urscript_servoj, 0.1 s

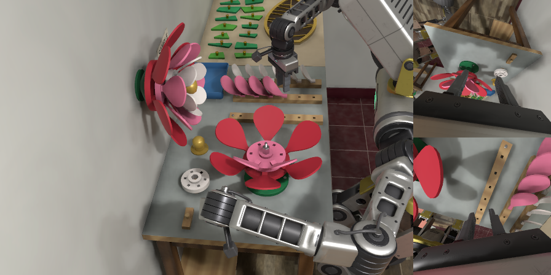R joints 119 44 -105 111 112 -89 24, 389 -167 174, -3 -1 -100, 65 -76 -1, 31. L joints 132 77 -121 81 -49 93 104, 420 400 215, 8 -56 -83, 99 13 0, 60. Torso joints 308. Base. Camera 209 1012 1086, 27 -67 -69, -95 -28 -10
servoj([2.0750, 0.7674, -1.8375, 1.9416, 1.9557, -1.5533, 0.4165]) # right
rq_move(184) # right
servoj([2.3017, 1.3373, -2.1198, 1.4117, -0.8529, 1.6271, 1.8198]) # left
rq_move(116) # left
set_torso([0.308])
set_base([0.000, 0.000, 0.0000])

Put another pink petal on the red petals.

servoj([2.0909, 0.9368, -1.9089, 1.9488, 1.9088, -1.5724, 0.5251]) # right
servoj([2.3022, 1.3366, -2.1197, 1.4117, -0.8536, 1.6275, 1.8208]) # left
set_base([0.000, 0.000, -0.0002])
